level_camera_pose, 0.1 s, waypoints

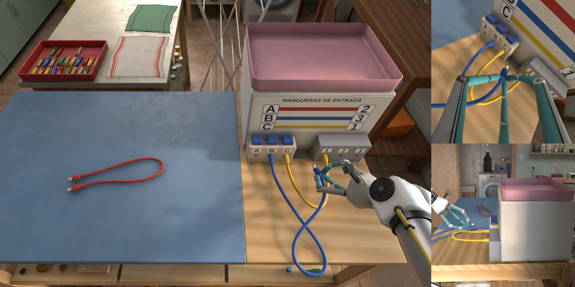R 309 669 394, -23 70 67, 95 0 33, 6, tips 0 -14 198, 7 7 197, 0 5 195. Camera 771, 0 79 61, 100 0 0
R577667349477570567595500533006t500500500i500500500m500500500

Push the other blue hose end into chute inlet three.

R605672351487570570598500519051t500536484i461474475m533476478
